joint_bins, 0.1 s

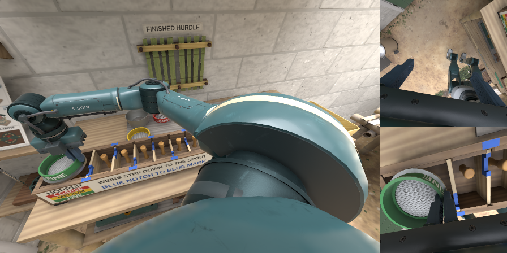R joints 80 22 -81 72 -100 93 92, 551 -113 140, 0 0 -100, -67 -74 1, 5. L joints 154 58 -115 100 -53 114 -138, 347 316 466, 0 0 -100, 0 -100 0, 110. Torso joints 448. Base. Head -59 42. Camera 72 -72 542, 38 -64 -67, -86 -51 0

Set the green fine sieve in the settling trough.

128 128 128 128 128 128 128 0 128 128 128 128 128 128 128 255 128 128 128 128 128 128
